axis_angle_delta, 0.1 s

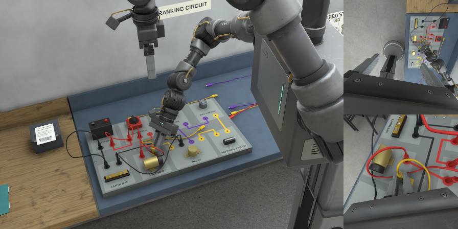R 462 -309 53, 47 44 -77, 69 -73 0, 13. L 452 -80 590, 0 0 -100, 0 -100 0, 110. Base. Camera 470 828 1135, -6 -78 -63, -99 12 -5

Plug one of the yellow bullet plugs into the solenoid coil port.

right position: -0.2 -0.1 0.1; gripper: 2.8
left position: -0.1 0.0 0.0
base: 0.0 0.0 0.0
